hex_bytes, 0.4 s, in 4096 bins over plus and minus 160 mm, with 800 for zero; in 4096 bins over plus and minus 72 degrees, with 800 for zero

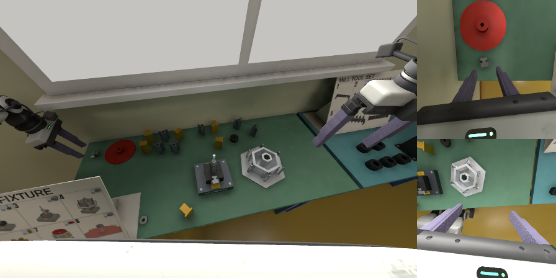R 369 303 228, 0 100 0, 100 0 -1, 128. L -581 528 349, 17 98 7, 32 1 -95, 52. Base. Head 1 52. Camera 600, 0 79 62, 100 0 0

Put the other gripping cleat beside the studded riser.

8008008008008008000007E67D57F77F37F97F998A800800800800800
